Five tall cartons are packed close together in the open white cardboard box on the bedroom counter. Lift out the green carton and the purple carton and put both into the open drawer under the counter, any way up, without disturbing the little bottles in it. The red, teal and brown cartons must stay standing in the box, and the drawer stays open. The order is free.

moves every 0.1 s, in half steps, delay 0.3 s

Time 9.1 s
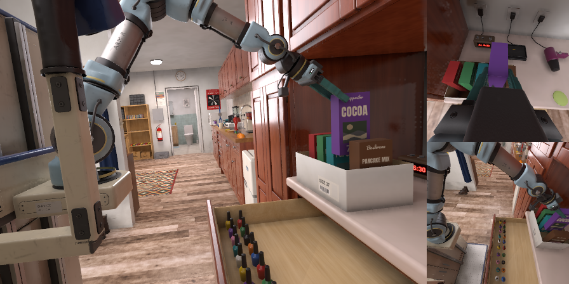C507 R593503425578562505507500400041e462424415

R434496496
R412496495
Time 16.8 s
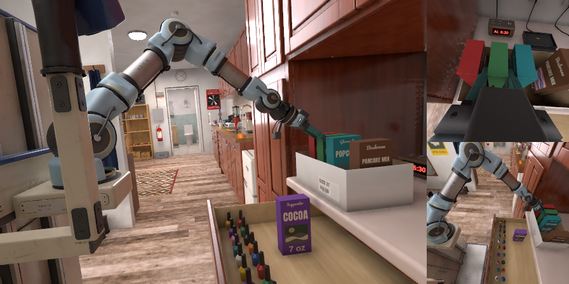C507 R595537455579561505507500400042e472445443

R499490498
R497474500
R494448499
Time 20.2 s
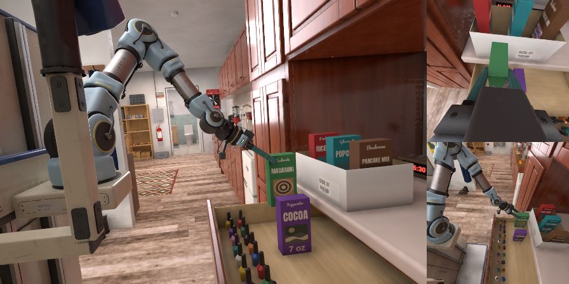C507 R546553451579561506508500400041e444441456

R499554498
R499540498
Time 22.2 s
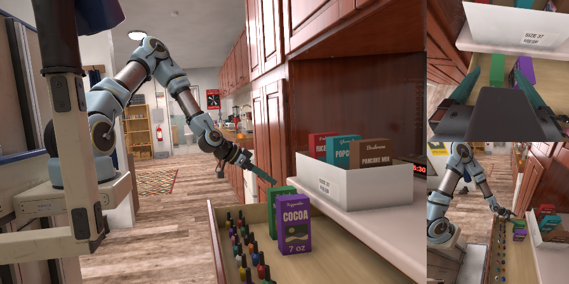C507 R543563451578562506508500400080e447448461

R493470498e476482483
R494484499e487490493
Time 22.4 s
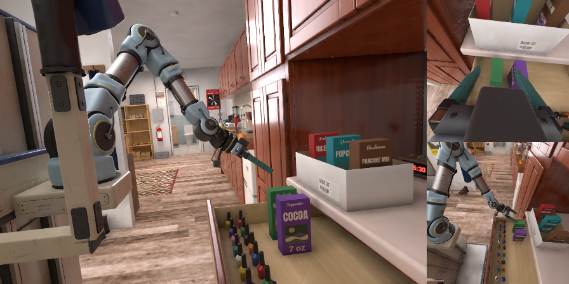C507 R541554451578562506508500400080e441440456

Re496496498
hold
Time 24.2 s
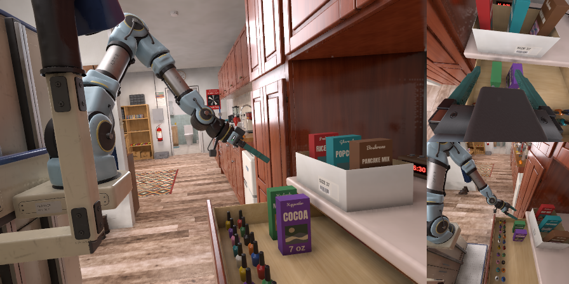C507 R539547450578562506508500400080e436435451

hold
hold
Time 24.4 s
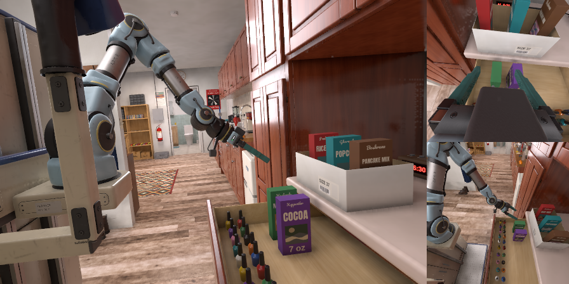C507 R539547450578562506508500400080e436435451

done
